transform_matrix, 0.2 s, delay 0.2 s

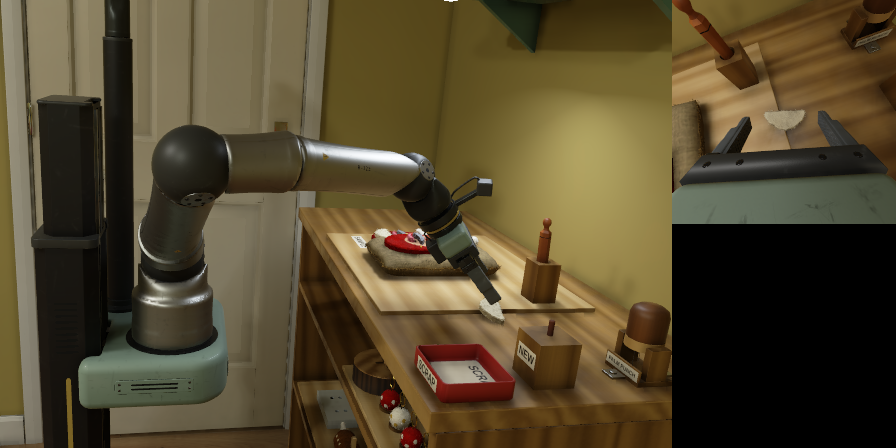R 552 -196 62, 65 -8 -76, -23 -97 -10, 96. Camera 75 -1113 404, 22 94 -25, 98 -21 7
matrix: 0.725 -0.229 0.650 0.552 -0.236 -0.969 -0.077 -0.196 0.647 -0.097 -0.756 0.062; gripper: 0.096

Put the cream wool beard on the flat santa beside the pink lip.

matrix: 0.725 -0.229 0.649 0.575 -0.237 -0.969 -0.077 -0.198 0.647 -0.098 -0.757 0.033
